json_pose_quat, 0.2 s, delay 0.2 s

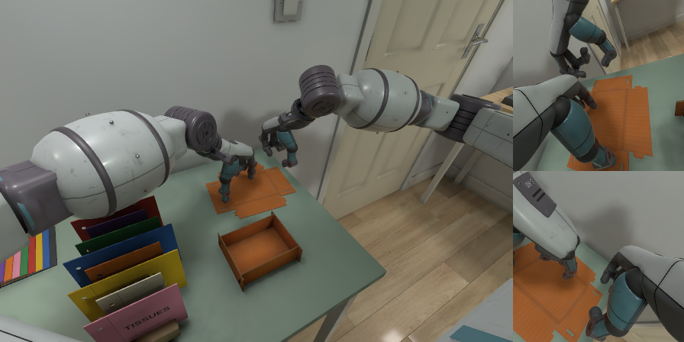R 697 -31 67, -12 -2 -99, 99 11 -13, 33, tips 23 21 138, 24 95 139, 9 55 93. L 685 99 31, -5 -2 -100, -45 89 0, 63, tips 21 -1 153, 21 -115 155, 8 -54 93. Camera 202 318 526, 67 -38 -64, -47 -88 4
{"right": {"position": [0.697, -0.031, 0.067], "rotation": [0.040, -0.664, -0.745, 0.048], "gripper": 0.033, "thumb": [0.023, 0.021, 0.138], "index": [0.024, 0.095, 0.139], "middle": [0.009, 0.055, 0.093]}, "left": {"position": [0.685, 0.099, 0.031], "rotation": [0.026, 0.232, -0.972, 0.004], "gripper": 0.063, "thumb": [0.021, -0.001, 0.153], "index": [0.021, -0.115, 0.155], "middle": [0.008, -0.054, 0.093]}}

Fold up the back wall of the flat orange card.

{"right": {"position": [0.747, -0.003, 0.042], "rotation": [0.039, -0.663, -0.746, 0.045], "middle": [0.009, 0.055, 0.094]}, "left": {"position": [0.686, 0.109, 0.024], "rotation": [0.002, 0.252, -0.968, -0.005], "gripper": 0.059, "thumb": [0.022, -0.004, 0.153], "index": [0.021, -0.112, 0.155], "middle": [0.008, -0.055, 0.092]}}
